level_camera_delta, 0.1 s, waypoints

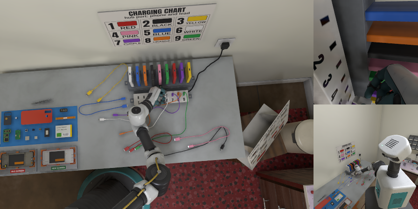R 35 1205 253, 78 63 8, -6 -6 100, 4, tips 19 32 107, 18 59 108, 6 44 64, -10 43 57, -22 41 51. Base. Camera 2091, -1 99 17, 100 1 0

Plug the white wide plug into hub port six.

R484496498519524516496t500505497i500496498m500500499r500500500l500500500 B500500500
